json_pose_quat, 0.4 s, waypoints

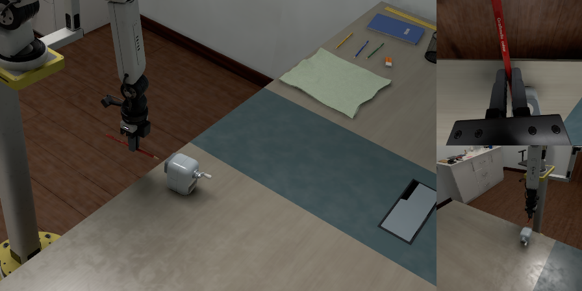R 415 98 91, 0 0 -100, -14 99 0, 6. Camera 1213 -759 1100, -41 65 -64, 79 60 10
{"arm": {"position": [0.415, 0.098, 0.091], "rotation": [0.000, -0.072, 0.997, -0.001], "gripper": 0.006}}

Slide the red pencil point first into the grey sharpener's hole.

{"arm": {"position": [0.424, 0.118, 0.079], "rotation": [0.001, -0.072, 0.997, 0.000], "gripper": 0.000}}
